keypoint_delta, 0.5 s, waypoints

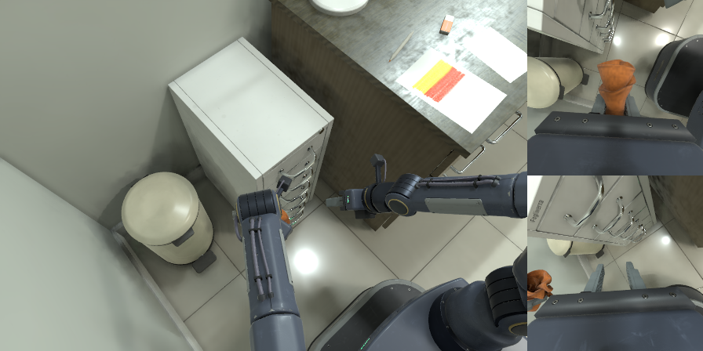R 172 890 326, -48 84 24, 88 44 18, 40. L -8 846 239, 7 99 10, 80 0 -59, 25. Base. Camera 1456, -2 91 41, 100 2 0

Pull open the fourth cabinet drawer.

R478697518494448579467480525 L512576497499498499512499500 B500500500
